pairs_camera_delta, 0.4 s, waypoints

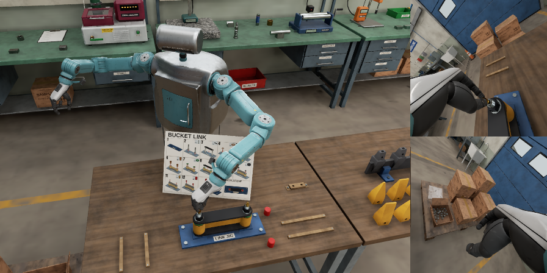R -716 -133 1516, -2 79 62, -66 45 -59, 26, tips 15 19 124, 15 75 125, 6 44 74. L -22 281 1163, -8 80 60, 77 -33 55, 0, tips 16 -38 124, 17 -54 125, 7 -45 63. Base. Camera 1118, 2 -79 -62

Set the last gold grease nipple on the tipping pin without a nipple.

R: position x=+0 y=+0 z=+0 grip=+1 thumb thumb_x=+0 thumb_y=+0 thumb_z=+0 index index_x=+0 index_y=+0 index_z=+0 middle middle_x=+0 middle_y=+0 middle_z=-1 | L: position x=+0 y=+3 z=+2 thumb thumb_x=+1 thumb_y=-10 thumb_z=-3 index index_x=+1 index_y=+9 index_z=-3 middle middle_x=+0 middle_y=+1 middle_z=+0 | base forward=+0 left=+0 turn_left=+0.0
